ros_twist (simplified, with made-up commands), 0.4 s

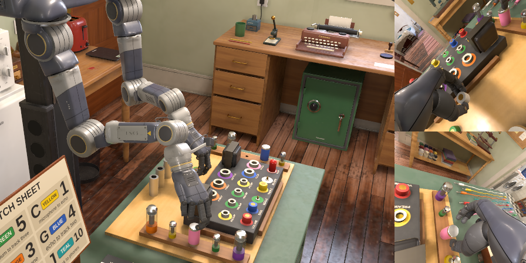R 546 -297 949, 0 0 -100, 80 -60 0, 43, tips 15 18 124, 24 76 126, 6 76 126, -10 40 66, -22 40 59. L 439 -31 916, 0 0 -100, -97 23 0, 20, tips 15 -28 124, 24 -63 126, 6 -64 125, -10 -40 63, -21 -39 58. Base. Camera 894 -1287 1754, -30 83 -46, 93 37 6

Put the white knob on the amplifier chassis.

right_twist: {linear: {x: 0.000, y: 0.000, z: 0.000}, angular: {x: 0.00, y: 0.00, z: 0.00}}
right_gripper: {position: 0.043}
right_thumb: {thumb_x: 0.000, thumb_y: 0.000, thumb_z: 0.000}
right_index: {index_x: 0.000, index_y: 0.000, index_z: 0.000}
right_middle: {middle_x: 0.000, middle_y: 0.000, middle_z: 0.000}
right_ring: {ring_x: 0.000, ring_y: 0.000, ring_z: 0.000}
right_little: {little_x: 0.000, little_y: 0.000, little_z: 0.000}
left_twist: {linear: {x: 0.187, y: 0.073, z: 0.081}, angular: {x: 0.00, y: 0.00, z: 0.09}}
left_gripper: {position: 0.005}
left_thumb: {thumb_x: -0.001, thumb_y: 0.003, thumb_z: 0.002}
left_index: {index_x: 0.001, index_y: 0.003, index_z: 0.000}
left_middle: {middle_x: 0.000, middle_y: 0.004, middle_z: -0.001}
left_ring: {ring_x: 0.000, ring_y: 0.000, ring_z: -0.009}
left_little: {little_x: 0.001, little_y: 0.000, little_z: -0.006}
cmd_vel: {linear: {x: 0.000, y: 0.000}, angular: {z: 0.000}}
